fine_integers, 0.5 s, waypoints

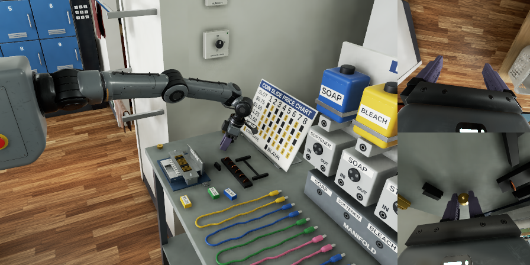R 139 -817 23, 17 33 -93, -90 44 -1, 24. L 580 58 34, 0 0 -100, 0 100 0, 94. Base. Camera -916 -289 786, 80 -31 -51, -37 -93 -1
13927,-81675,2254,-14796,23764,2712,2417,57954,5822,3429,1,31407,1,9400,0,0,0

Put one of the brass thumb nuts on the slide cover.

13843,-81297,2780,-16326,26123,657,147,57926,5826,3376,1,31414,-1,9400,-8,11,2
